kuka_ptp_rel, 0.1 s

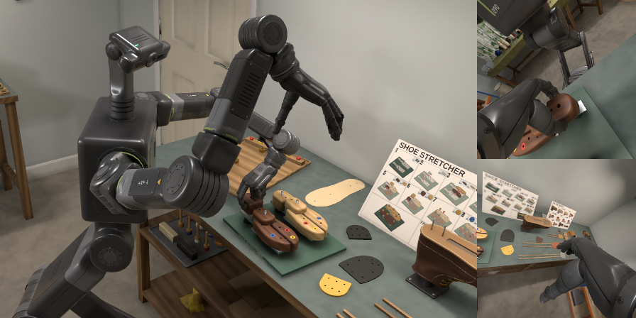R joints 129 48 -64 82 -94 115 -147, 423 -307 578, 0 0 -100, 100 0 0, 96, tips 15 -12 123, 21 106 124, 4 106 125, -13 107 122, -28 104 102. L joints 81 40 -89 92 118 -91 -99, 381 157 106, 0 1 -100, 86 51 0, 52, tips 14 -13 124, 24 -80 125, 7 -80 126, -10 -43 56, -22 -42 50. Torso joints 301. Base. Camera 212 -1266 1022, 7 88 -47, 100 -5 6

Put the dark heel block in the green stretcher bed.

L: PTP_REL {A1 -0.54, A2 -0.12, A3 -0.14, A4 -0.34, A5 -0.43, A6 0.32, A7 -0.41}
L: GRIP(37.8)
